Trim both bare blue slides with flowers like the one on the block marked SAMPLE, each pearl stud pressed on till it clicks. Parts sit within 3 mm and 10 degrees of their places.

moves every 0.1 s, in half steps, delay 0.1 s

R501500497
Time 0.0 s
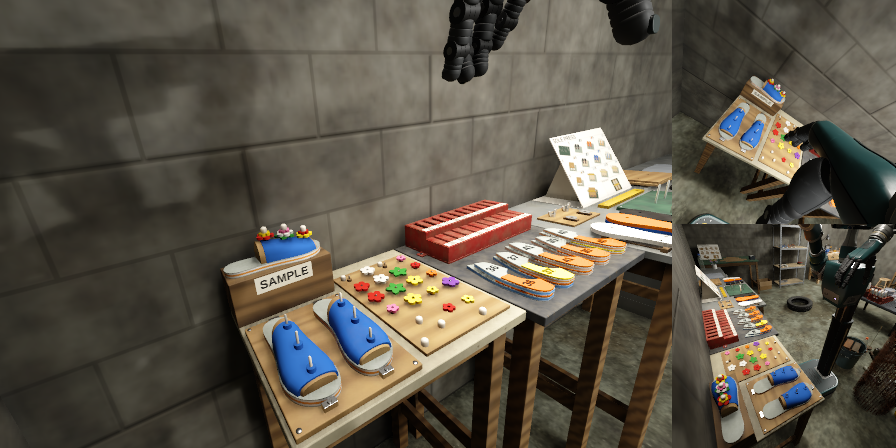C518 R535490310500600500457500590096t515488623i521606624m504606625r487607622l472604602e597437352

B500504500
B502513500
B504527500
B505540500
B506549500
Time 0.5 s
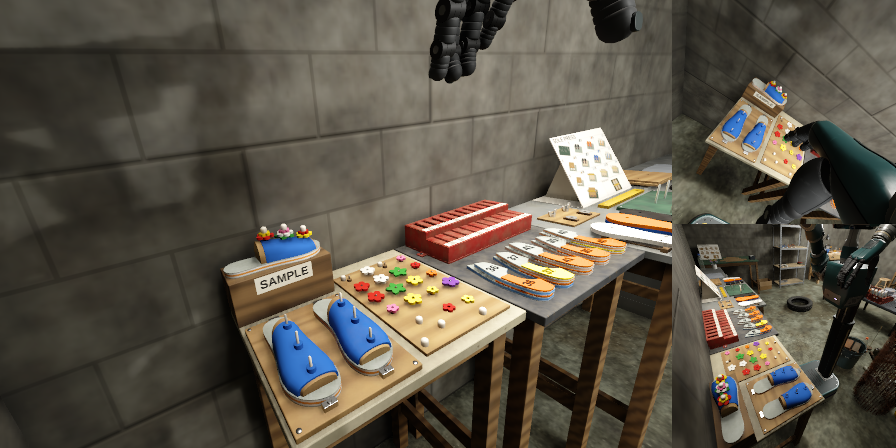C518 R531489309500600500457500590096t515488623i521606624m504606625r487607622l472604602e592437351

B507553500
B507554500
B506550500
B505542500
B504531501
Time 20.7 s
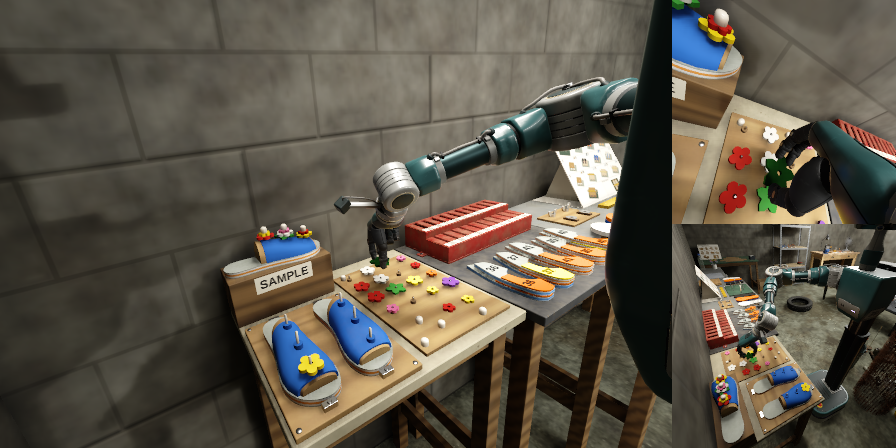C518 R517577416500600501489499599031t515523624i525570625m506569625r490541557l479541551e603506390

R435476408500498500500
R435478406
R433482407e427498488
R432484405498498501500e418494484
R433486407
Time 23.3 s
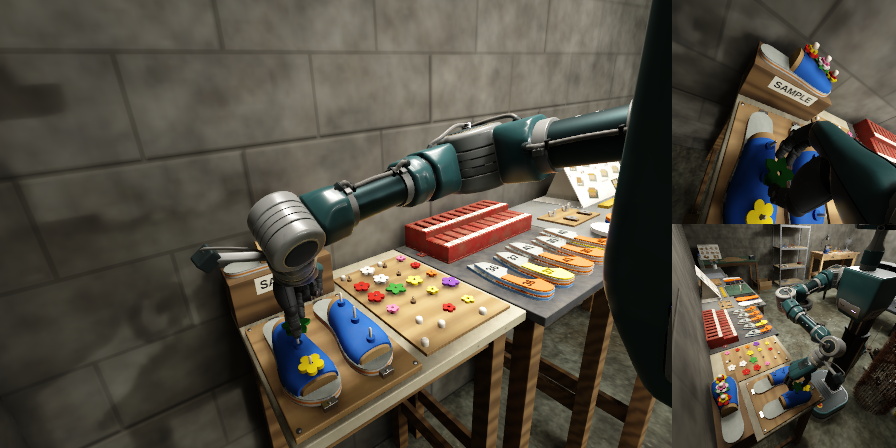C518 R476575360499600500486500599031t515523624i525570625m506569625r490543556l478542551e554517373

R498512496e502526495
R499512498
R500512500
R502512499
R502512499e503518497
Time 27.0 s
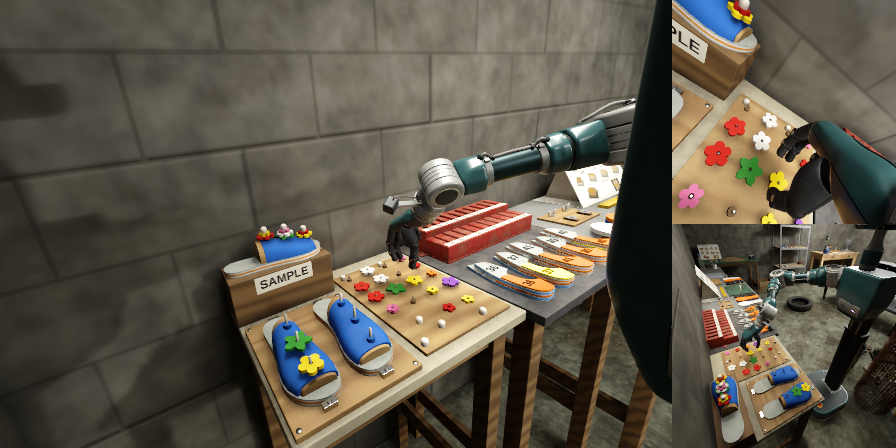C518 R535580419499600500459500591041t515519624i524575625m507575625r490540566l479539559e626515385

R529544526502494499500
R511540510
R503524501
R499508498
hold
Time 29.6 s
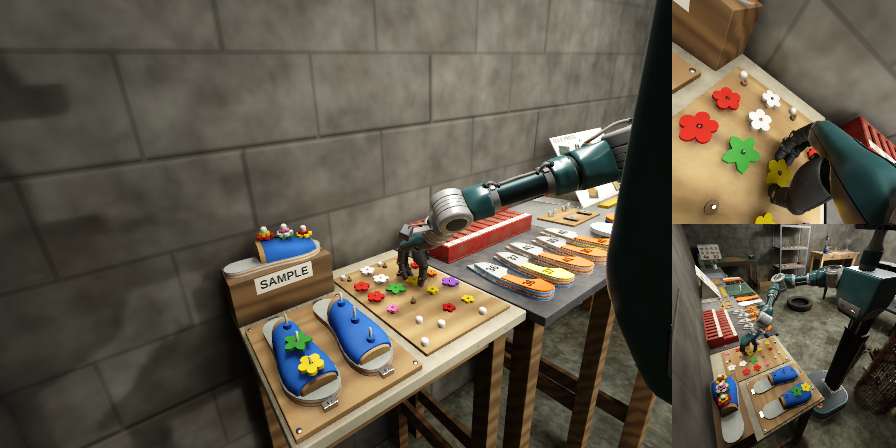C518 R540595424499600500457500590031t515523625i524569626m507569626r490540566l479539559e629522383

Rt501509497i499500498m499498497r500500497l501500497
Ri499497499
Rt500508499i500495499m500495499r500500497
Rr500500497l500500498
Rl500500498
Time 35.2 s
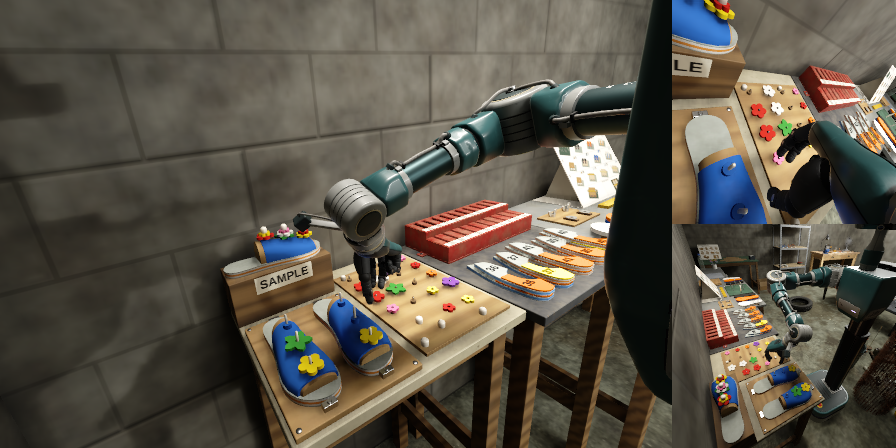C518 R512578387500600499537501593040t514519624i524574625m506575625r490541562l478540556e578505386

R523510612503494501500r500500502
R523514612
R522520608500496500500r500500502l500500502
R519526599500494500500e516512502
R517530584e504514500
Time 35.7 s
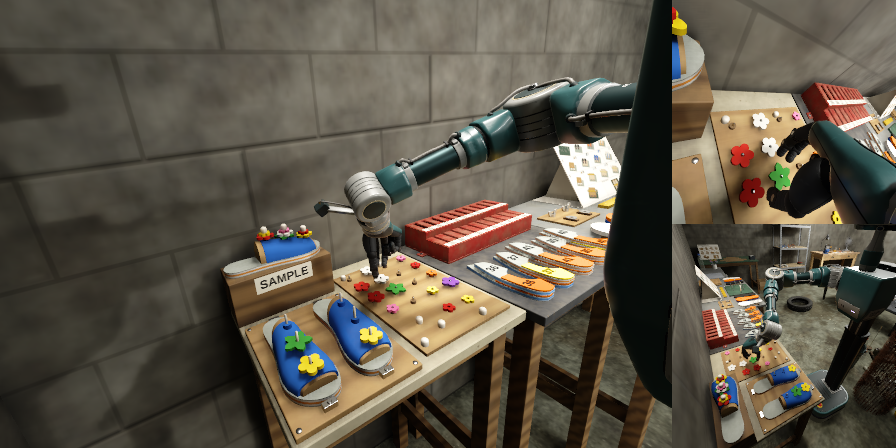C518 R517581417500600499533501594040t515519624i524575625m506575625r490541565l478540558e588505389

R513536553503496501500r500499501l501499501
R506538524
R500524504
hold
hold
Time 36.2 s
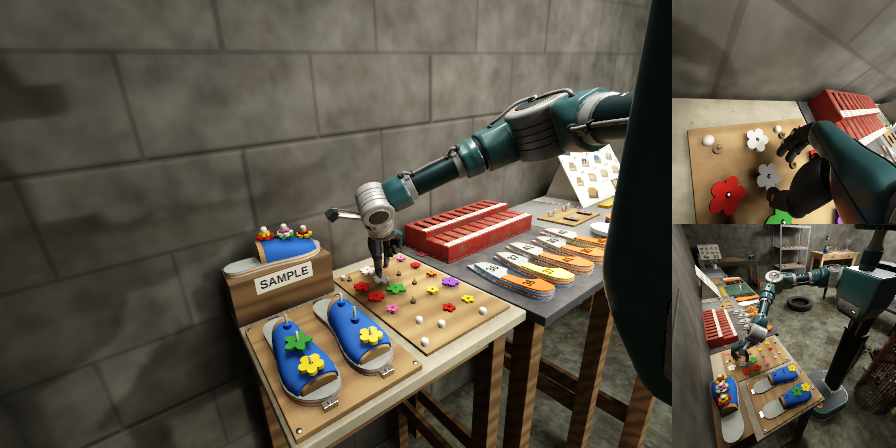C518 R520589430500600499530501595041t515519624i524575625m506575625r490540566l479539560e589509389

hold
R498510496
R498520495
R498526495
R498524496
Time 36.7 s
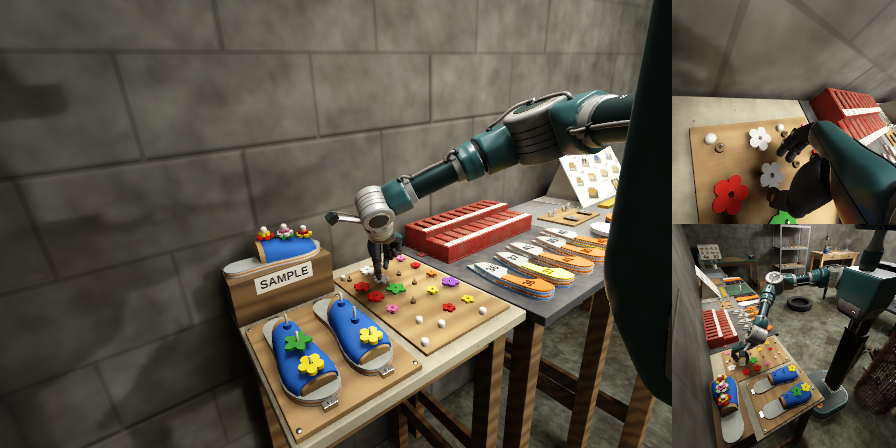C518 R520591430499600500530501595041t515519624i524575625m506575625r490540566l479539560e589511388

R499518498
R499510498
hold
hold
Rt500503500i500497500m500497500
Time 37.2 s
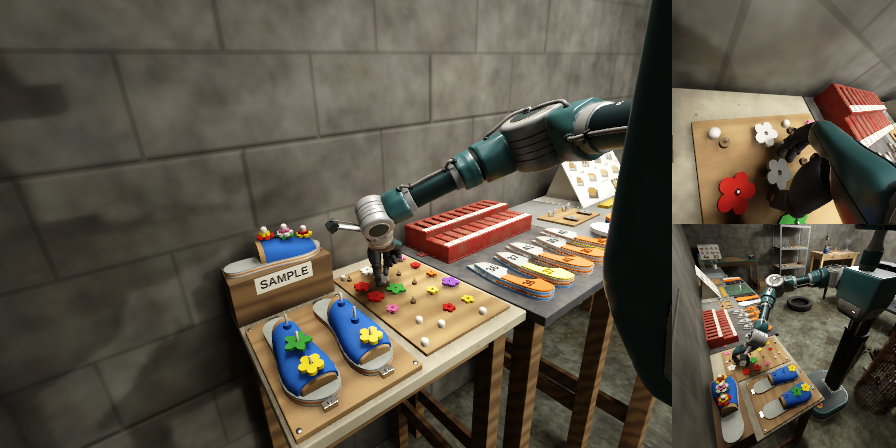C518 R520595430499600500530500595041t515519624i524575625m506575625r490540566l479539560e588513388

Rt500508500i500491500m500492500
Rt500512500i500488500m500488500
Rt500502500i500499500m500499500
Rt501506499i499500499m500499499r500500498l500500498
Rt501510497i499499498m500498497r500500497
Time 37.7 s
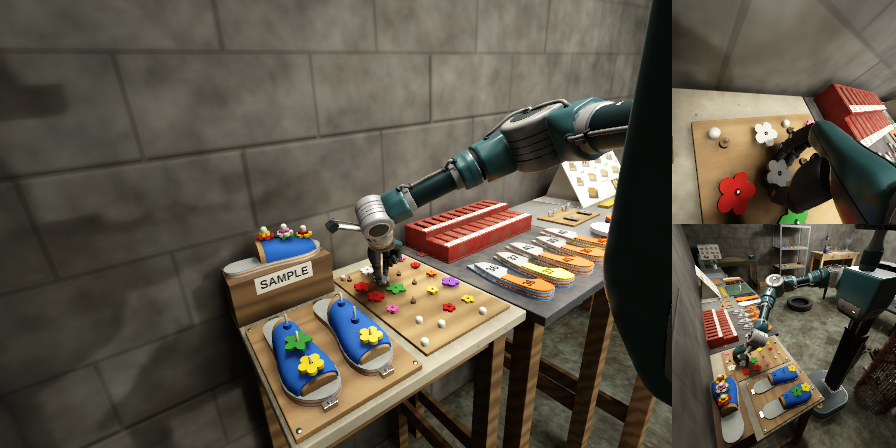C518 R520595430499600500530500595031t515523625i524569626m506570626r490540566l479539560e588513388

Ri499496499m500496498l501500497
Rt501510498i499493499m500493498r500500497l501501497
Rr500500497
Rr500500497l501500498
Rt500510498i500495499m500495499r500500497l500500498
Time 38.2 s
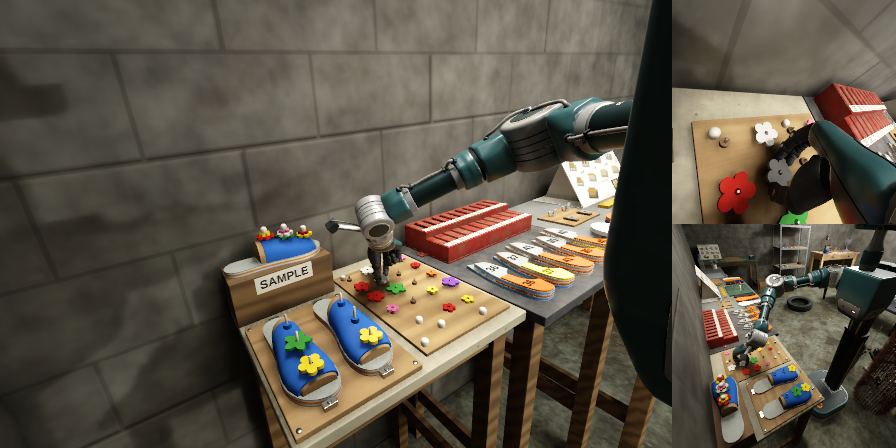C518 R520595430499600500530500595029t515525624i524568625m506569625r490540562l479540556e588513388

R500496496
R498480496r500501497l500500498
R497460493e502476504
R485442476500502500500i499496499l500501498e493468503
R474436455e483464501
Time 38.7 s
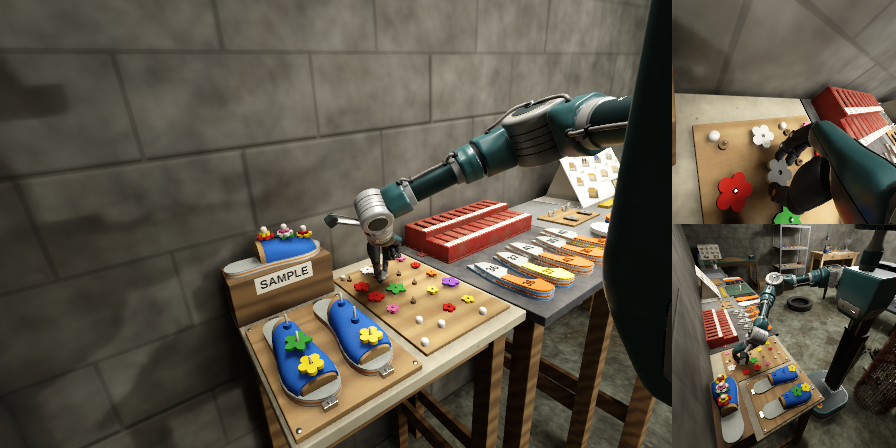C518 R519590429499600500530500595028t515525624i524568625m506569625r491541558l479539553e588511388

R457440432500504500500r499501499
R449448420500504500500
R443458409499504498500l500501499
R443464409499504498500r500501499
R441470406500504500500e437492482
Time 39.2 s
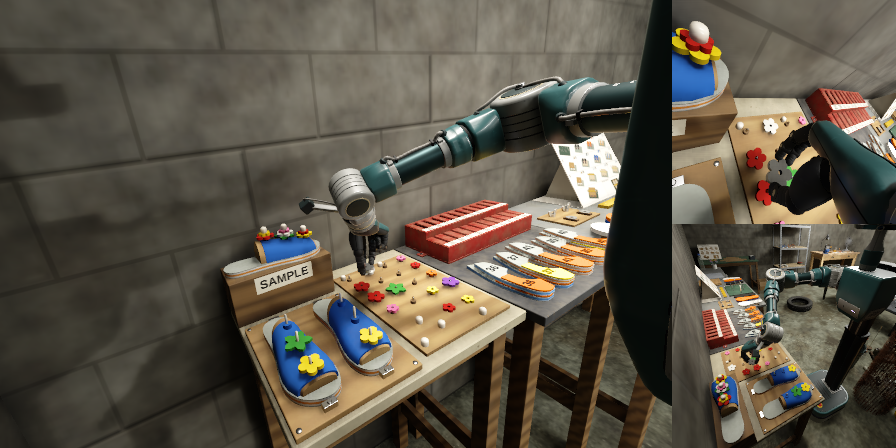C518 R508577410500600500533500594028t515525624i524568625m506569625r490541557l478541551e581504387

R441474406500504500500e436492478
R440478404500504500500e429494472
R441480406499504498500
R440484404499504498500
R440488404500504500500e432538460
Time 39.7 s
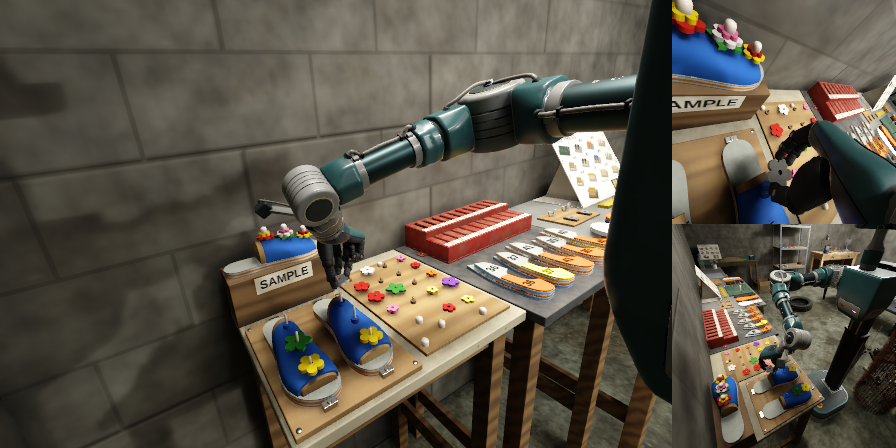C518 R493571387500600500537500593028t515525624i524568625m506569625r490542556l478541551e565502381

R440490404500504500500e434558455
R443496405500504500500
R448502412500504500500
R453508424
R472520451500502500500
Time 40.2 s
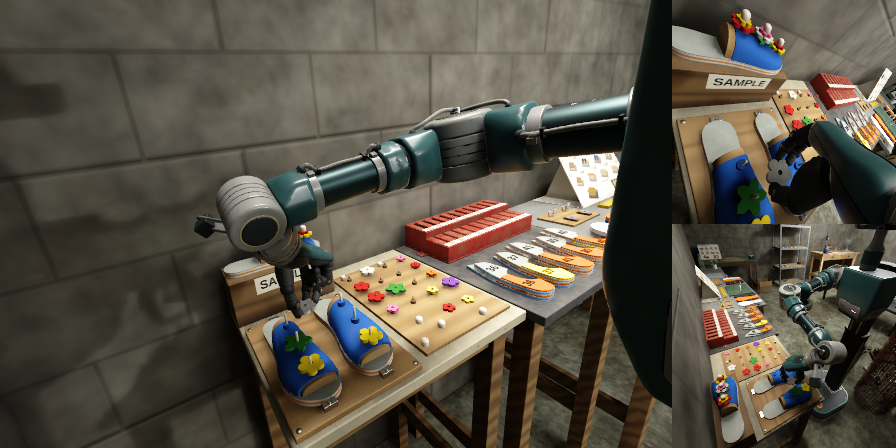C518 R479570364500600500540500592028t515525624i524568625m506569625r490542556l478541551e547512370

R487528475
R498522495
hold
R502500499
hold
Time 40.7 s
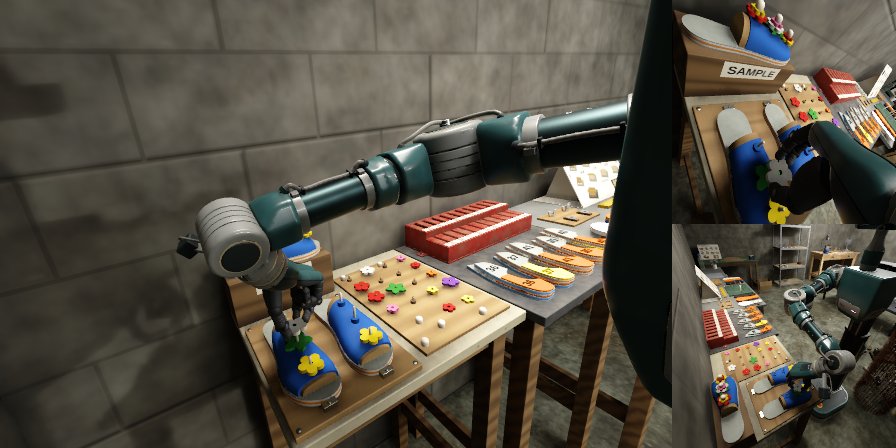C518 R476574359500600500541500591028t515525624i524568625m506569625r490542556l478541551e542515364

hold
hold
hold
R504500500
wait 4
R499502498
R499506498
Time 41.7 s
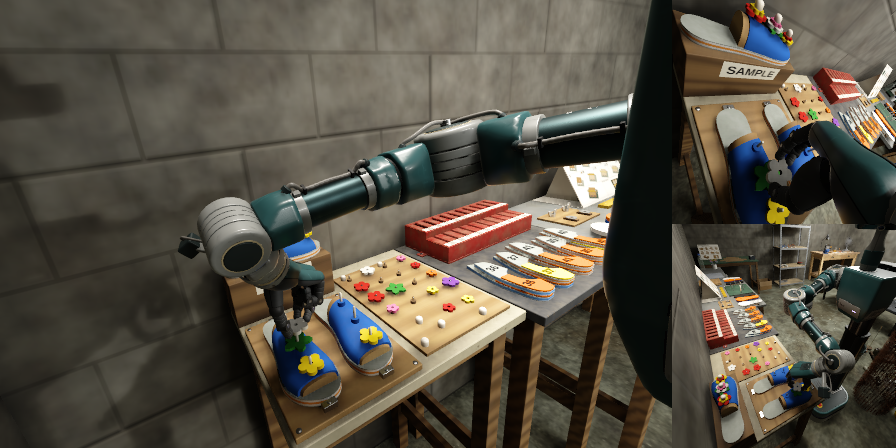C518 R476574359500600500540500591028t515525624i524568625m506569625r490542556l478541551e543515365

R499510498
R499512498
R501512497
R501512497
R501510497
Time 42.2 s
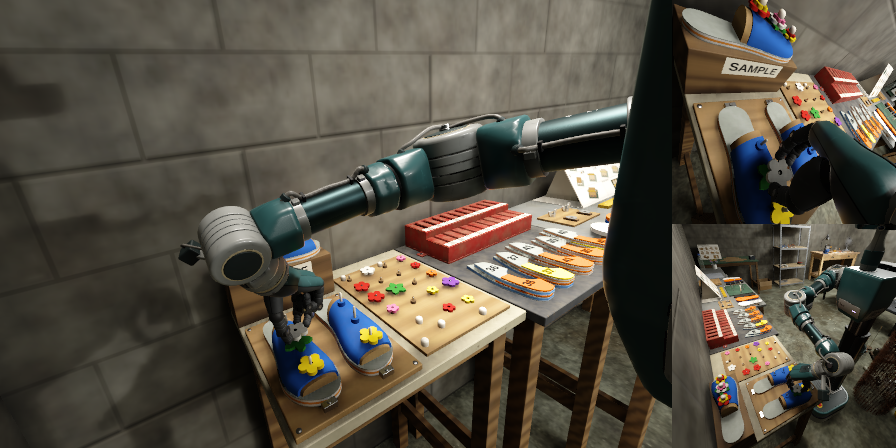C518 R476577359500600500540500591028t515525624i524568625m506569625r490542556l478541551e542517364

R501510497
R501512497
R502510499
hold
hold
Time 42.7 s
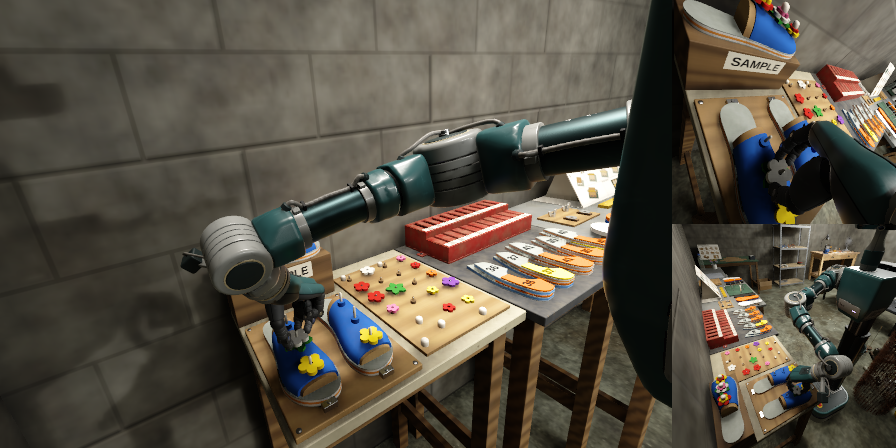C518 R475580359500600500541500591028t515525624i524568625m506569625r490542556l478541551e542518363

Rr500501499
Rt500505499i499498499m500498499
R502496499t500499500i500501500m500501500r500499500
Rr500499500
R501492497t500498500i500501500m500502500
R501480497t500498500i500502500m500502500
R503466503t500497500i500504500m500504500
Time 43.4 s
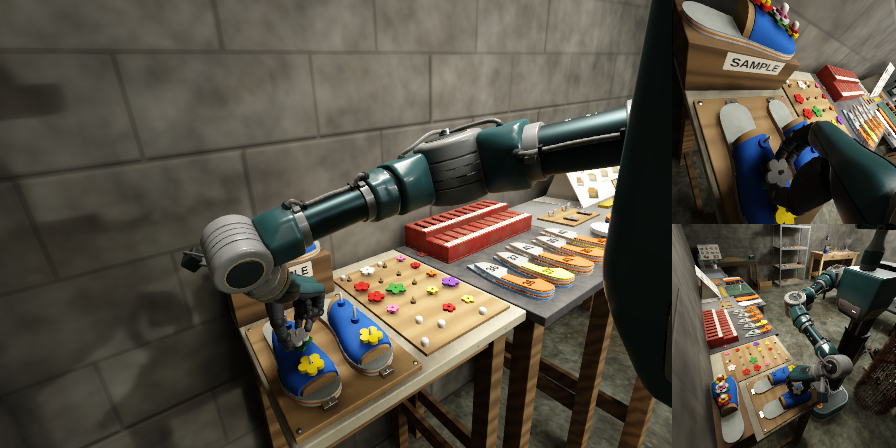C518 R476579359500600500541500591032t515523624i524569625m506571625r490542556l478541551e542518363

R515462524500496500500t500497500
R529466551500492500500m500501500r500499504l500499503
R541478578500488500500t500498500i500502500m500501500
R549492592500486500500r500499507l501498506
R552502597500484500500l500500504
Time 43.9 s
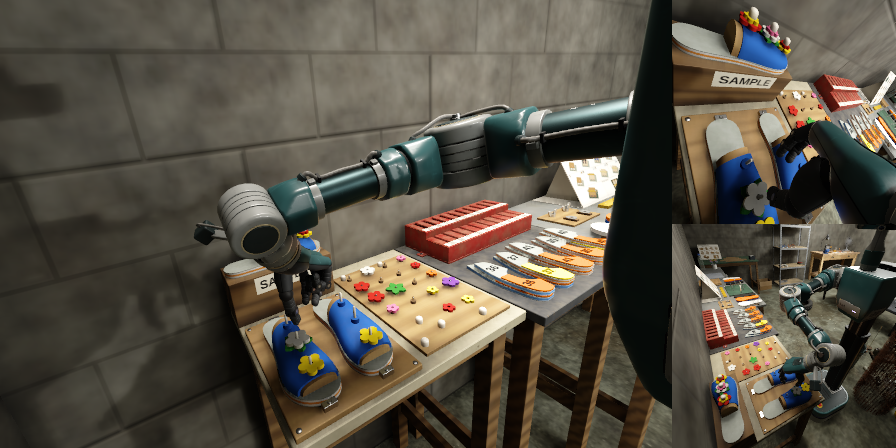C518 R480572368500600500536500593039t514520624i524573625m506574625r490541559l478541553e549513371

R551506596500484500500r500500504l500500503
R550510594501486502500l500500502
R550514594500486500500r500500502e573490536
R550518594500484500500r500500502e570494530
R548520595500484500500l500500501e563496525
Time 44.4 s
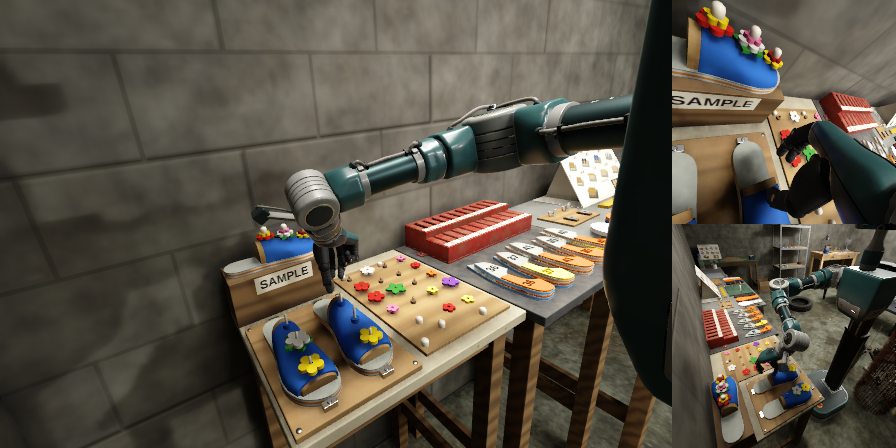C518 R493574393500600500523500597041t514519624i524574625m506575625r490540564l478540558e569511382

R547526593501486502500e564504520
R547530591503486501500e555508515
R541538578502486499500e548514509
R532542562500488500500l501499501e535520504
R518542536501492502500e518522501
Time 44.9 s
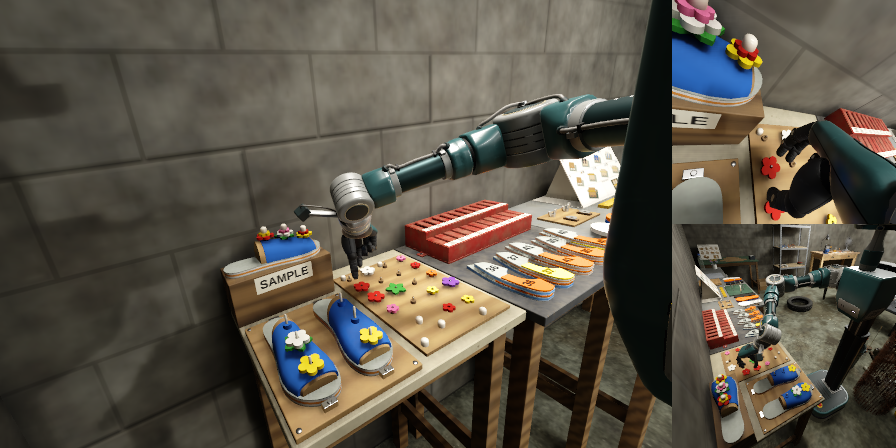C518 R505581417500600500510500599041t514519624i524575625m506575625r490540566l478540559e584512387

R508538514e505520498
R503524501502498499500
hold
R498500496
R498498496
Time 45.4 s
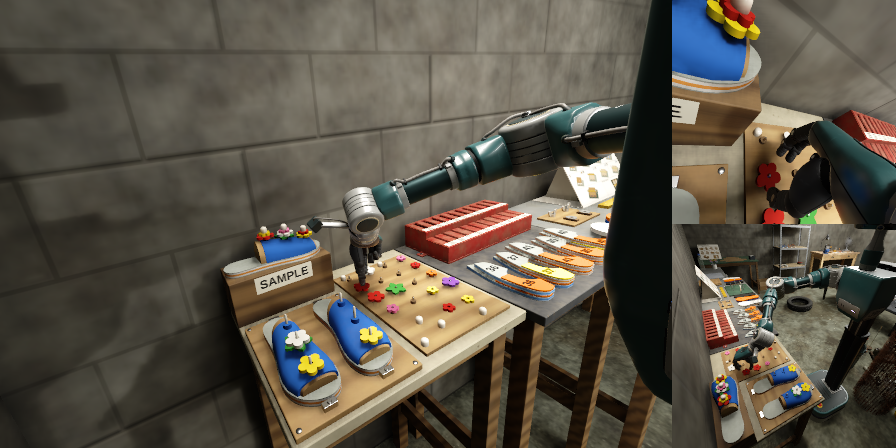C518 R507589422500600500506500600041t514519624i524575625m506575625r490540566l479539560e586516387

hold
hold
R498498496
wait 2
R496510495
R496520495
R496528495
R497524499
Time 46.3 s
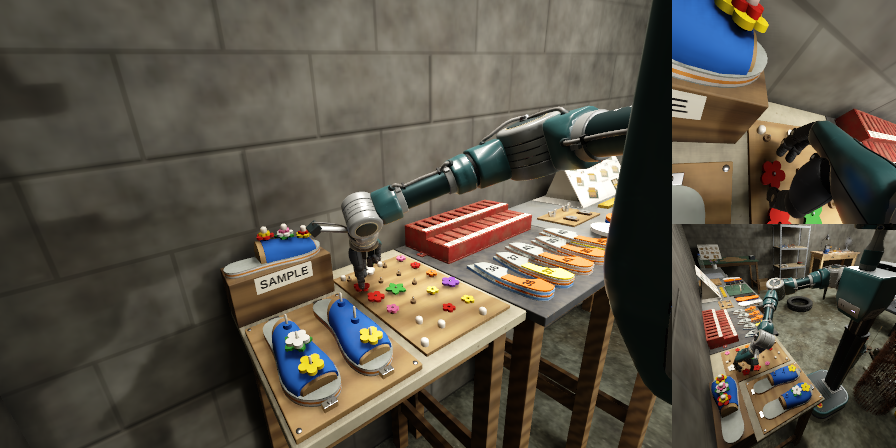C518 R507591422500600500506500600041t514519624i524575625m506575625r490540566l479539560e585517387

R498518496
R499510498
hold
hold
hold
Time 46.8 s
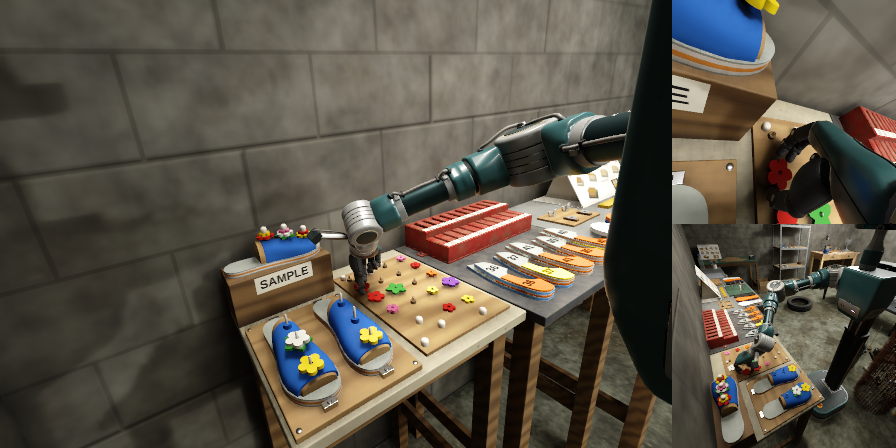C518 R506595422500600500506500600041t514519624i524575625m506575625r490540566l479539560e584519386

Rt501506500i500494500m500494500
Rt501511500i500489500m500489500
Rt500512500i500488500m500488500
Rt500503499i499500499m500499499l500500499
R500500496t501508498i499500499m500499498r500500498l500500498
R500500496t501511497i499499499m500498498r500500497l501500497
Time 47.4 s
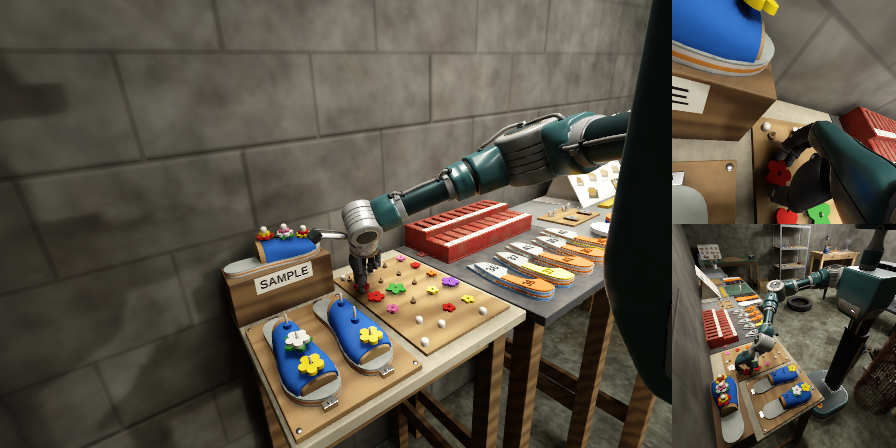C518 R506595422500600500506500600030t515523625i524568625m506569626r490540566l479539559e584519386

Rt501509498i499497499m500497498
Rt501509498i499494499m500494498r500500497l501501497
Rr500500497
Rl500500498
Rt500509498r500500497l500500498
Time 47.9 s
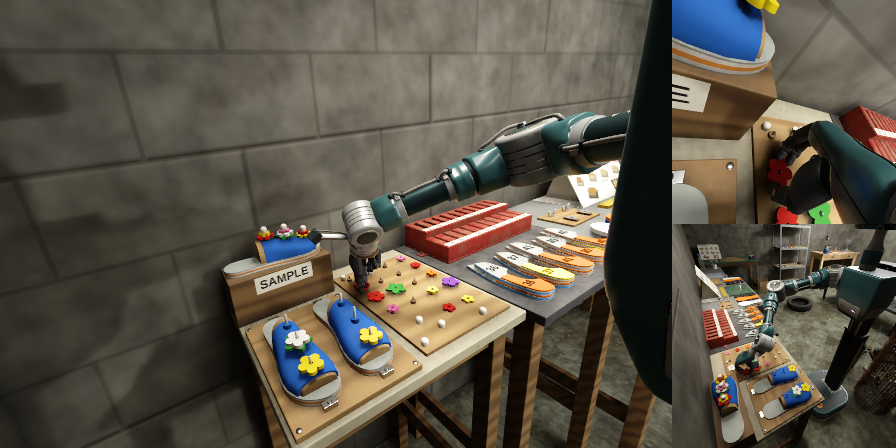C518 R506595422500600500506500600028t515525624i524569625m506569625r490540561l479540555e584519386

R499488498
R498472496500496500500r500500497l500501498
R493452488500490500500
R483438472500480500500e510464509
R469434455500470500500r499501499l500501499e508460508
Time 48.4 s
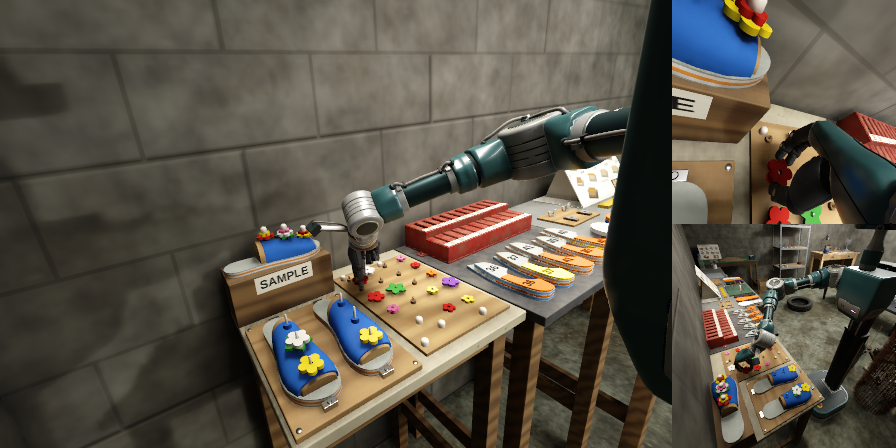C518 R506589421500600500501500600028t515525624i524568625m506569625r491540558l479540553e586517387

R457440438500464500500e495466504
R448452427500464500500e485474500
R444460422500464500500r500501499l500501499e479476498
R445466419500464500500e474482496
R445470419500464500500e473486494
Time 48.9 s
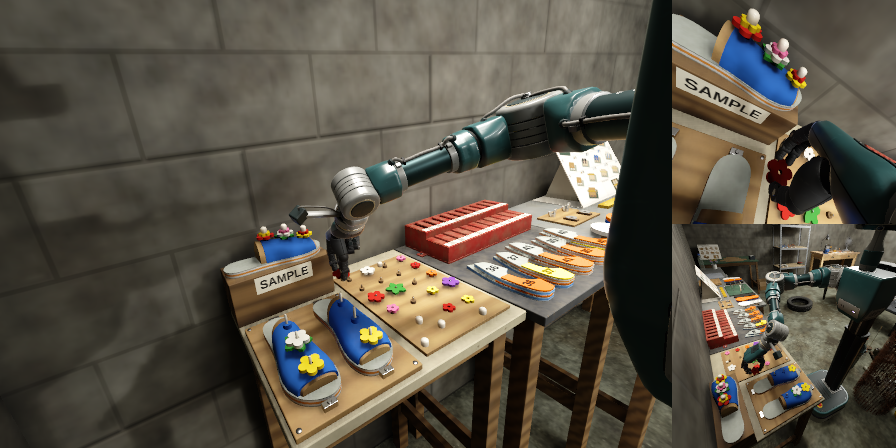C518 R494576404499600500471500596028t515525624i524568625m506569625r490541557l478542551e584508388

R444476418500464500500r500501499e468490492
R441480417500464500500e463490490
R441482415500464500500
R441484415498464501500
R445490419498464501500
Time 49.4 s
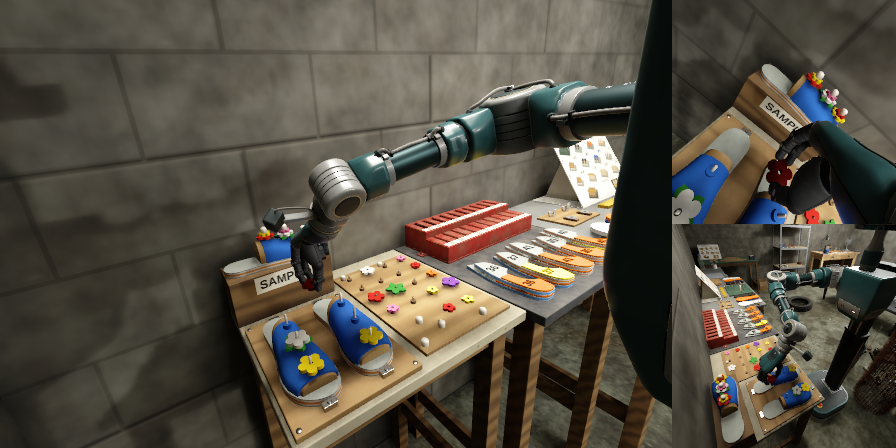C518 R481570386500600500445499583028t515525624i524568625m506569625r490542556l478542551e575505386

R448496427500468500500
R459506442500476500500e465502485
R475518463500484500500
R491520484
R499514494
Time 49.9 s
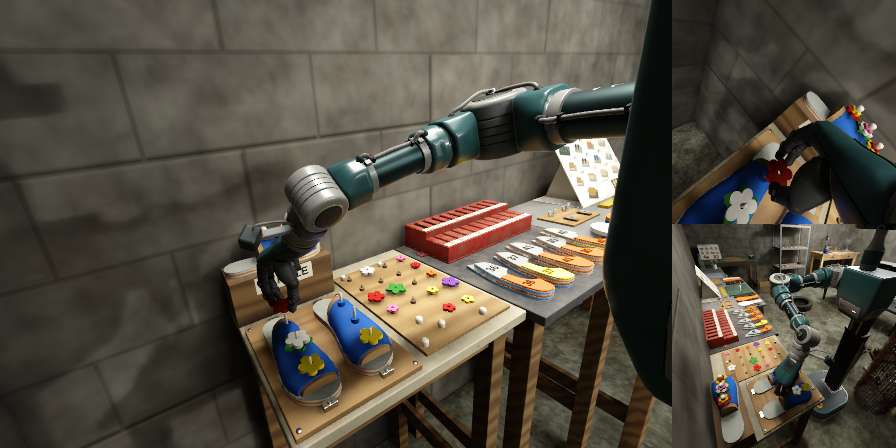C518 R470572370500600500426500567028t515525624i524568625m506569625r490542556l478542551e566506382

hold
hold
hold
R499502498
R499506498
R499510498
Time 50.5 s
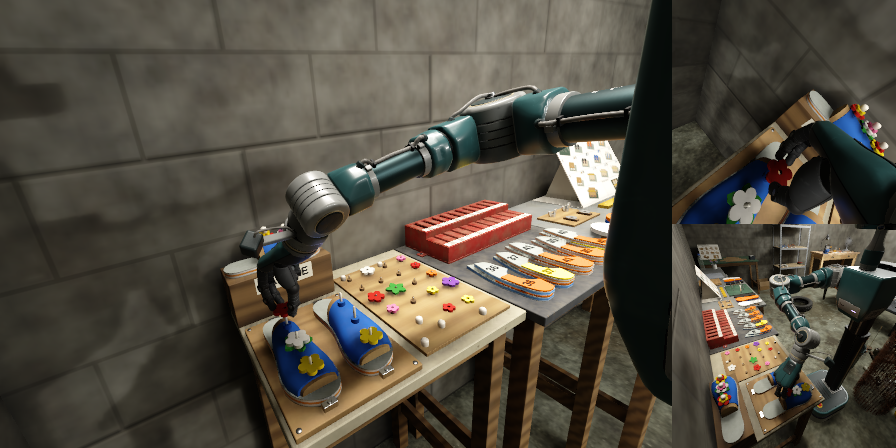C518 R470573369500600500426500567028t515525624i524568625m506569625r490542556l478542551e566507382

R499512498
R499512498
R499512498
R499510498
R501512497
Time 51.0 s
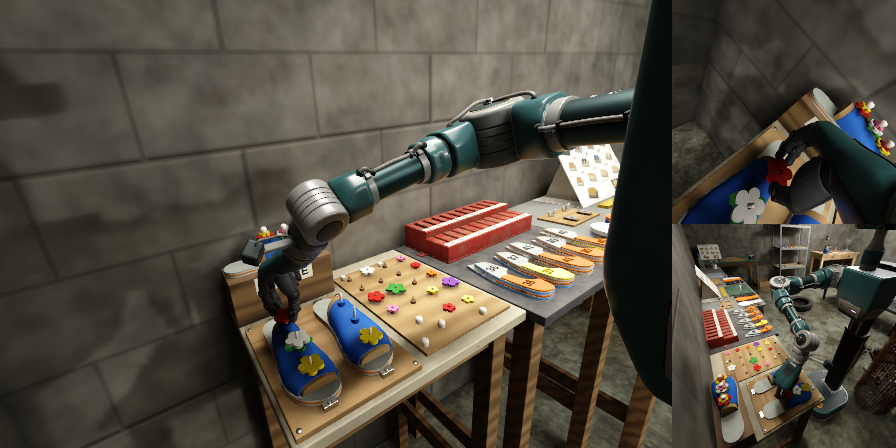C518 R469576370500600500426500567028t515525624i524568625m506569625r490542556l478542551e565509381

R501512497
R501512497
R501508497
hold
hold
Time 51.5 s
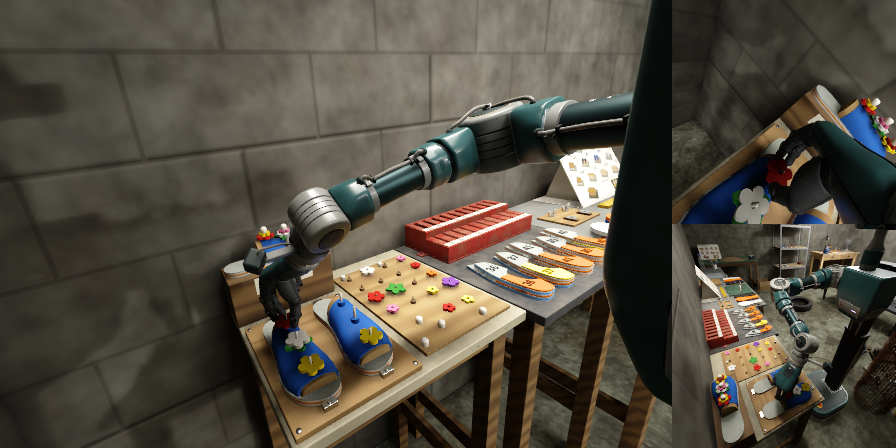C518 R470579369500600500426500567028t515525624i524568625m506569625r490542556l478542551e565511381

R499498498t500508498m500496499
R499496498t500504500i500498500m500498500
Rt500499500i500501500m500501500
R499494498
R501480497t500499500i500502500m500502500
R505464502500498500500t500498500i500502500m500502500
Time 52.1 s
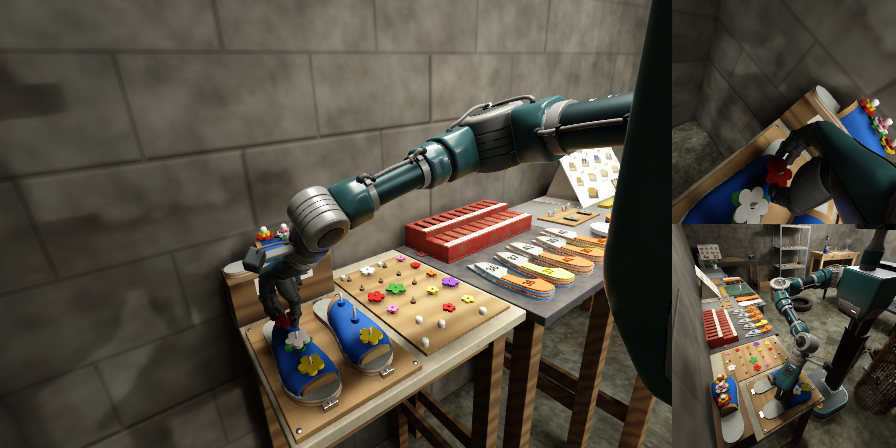C518 R469578370500600500426500567031t515524624i524570625m506571625r490542556l478542551e565511381

R526460519500488500500t500497500i500503500m500503500e539470520
R551468541500478500500t500498500m500502500e570468530
R574482559500472500500t500496500i500504500m500503500r500498502l500499501e599474535
R586494567500468500500r500498506l500499503
R590504570500466500500l500499504
